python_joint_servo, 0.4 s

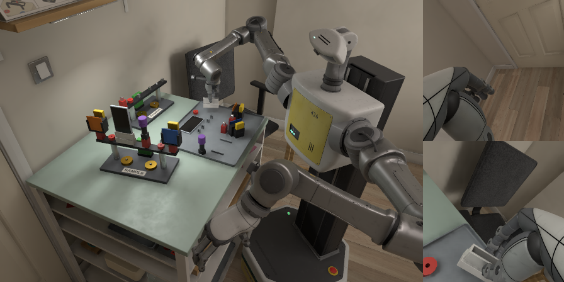R joints 101 124 -114 127 -109 102 -42, 264 -576 86, 0 0 -100, -48 -88 0, 10, tips 16 36 134, 25 63 136, 6 63 135, -11 46 61. L joints 66 86 -48 126 72 -76 60, 604 339 233, 0 0 -100, -100 0 0, 104, tips 9 10 133, 25 -112 135, 6 -113 135, -11 -113 131. Torso joints 626. Base. Camera 784 713 872, -30 -74 -61, -93 38 0
right.servo_j([1.755, 2.165, -1.996, 2.222, -1.910, 1.782, -0.736])
right.gripper.move(0.010)
right.move_thumb(0.016, 0.036, 0.134)
right.move_index(0.025, 0.063, 0.136)
right.move_middle(0.006, 0.063, 0.135)
right.move_ring(-0.011, 0.046, 0.061)
left.servo_j([1.146, 1.497, -0.844, 2.204, 1.262, -1.329, 1.042])
left.gripper.move(0.104)
left.move_thumb(0.009, 0.010, 0.133)
left.move_index(0.025, -0.112, 0.135)
left.move_middle(0.006, -0.113, 0.135)
left.move_ring(-0.011, -0.113, 0.131)
torso.move(0.626)
base.move(0.000, 0.000, 0.000)

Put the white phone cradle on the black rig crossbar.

right.servo_j([1.755, 2.160, -1.993, 2.217, -1.911, 1.779, -0.745])
right.gripper.move(0.000)
right.move_thumb(0.018, 0.060, 0.125)
right.move_index(0.023, 0.049, 0.131)
right.move_middle(0.006, 0.053, 0.130)
right.move_ring(-0.011, 0.047, 0.060)
